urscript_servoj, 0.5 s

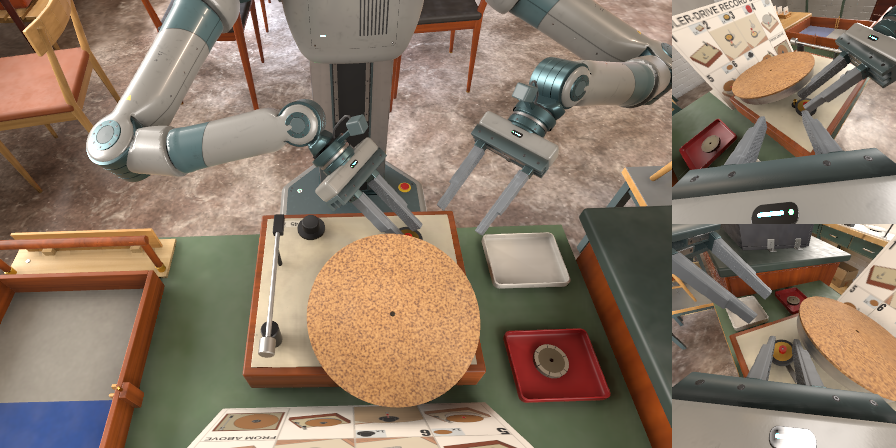R joints 65 30 -76 126 -142 59 42, 576 78 899, 48 67 -57, 81 -58 0, 32. L joints 42 59 -41 136 -121 58 21, 566 169 930, 57 -59 -57, -71 -70 0, 66. Torso joints 620. Base. Camera 1012 -30 1514, -60 -2 -80, 1 100 -4
servoj([1.1355, 0.5250, -1.3215, 2.1943, -2.4756, 1.0284, 0.7405]) # right
rq_move(192) # right
servoj([0.7349, 1.0256, -0.7176, 2.3711, -2.1142, 1.0050, 0.3725]) # left
rq_move(123) # left
set_torso([0.620])
set_base([0.000, 0.000, 0.0000])

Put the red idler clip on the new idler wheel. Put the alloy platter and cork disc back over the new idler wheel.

servoj([1.2125, 0.5958, -1.3116, 2.2518, -2.3536, 1.0469, 0.7224]) # right
servoj([0.9745, 0.9150, -0.7993, 2.2263, -1.8844, 1.2279, 0.2246]) # left
set_base([0.000, 0.000, -0.0003])
